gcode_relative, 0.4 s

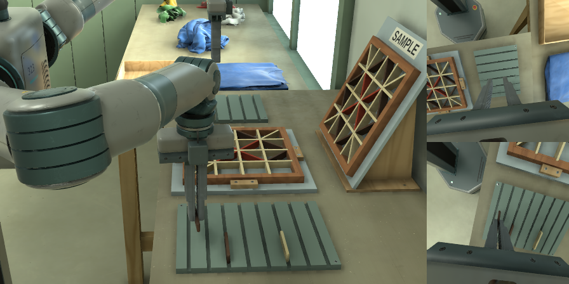R 462 -285 54, 0 0 -100, 99 12 0, 5. L 530 370 156, 0 0 -100, 0 100 0, 30. Camera 454 -1127 602, 4 90 -43, 100 -4 0

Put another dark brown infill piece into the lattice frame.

T1 G91 G1 X28.2 Y84.7 Z2.3 A-0.2 B-0.1 C13.6 S0.0
T2 G91 G1 X0.3 Y0.3 Z-0.2
